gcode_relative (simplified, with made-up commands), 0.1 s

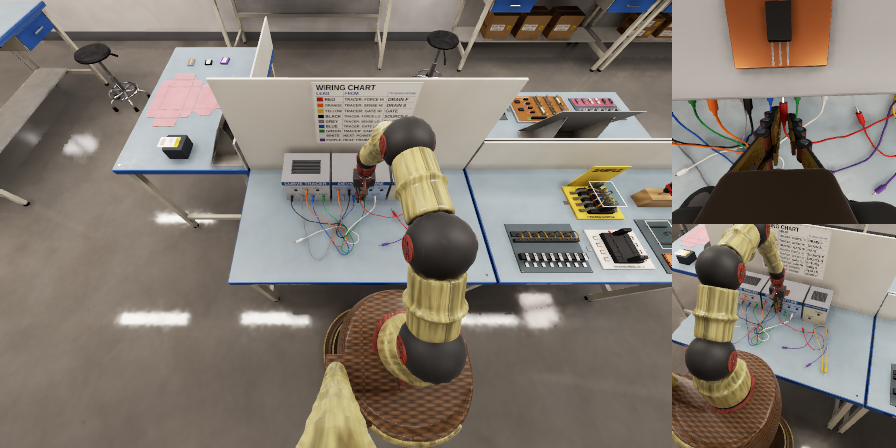R 676 71 105, 2 0 -100, 1 -100 0, 11. Base. Head 0 63. Camera 44 193 1084, 45 0 -90, 0 -100 0

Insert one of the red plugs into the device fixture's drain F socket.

G91 G1 X3.4 Y0.0 Z-0.1 A0.0 B0.0 C0.0 S0.0
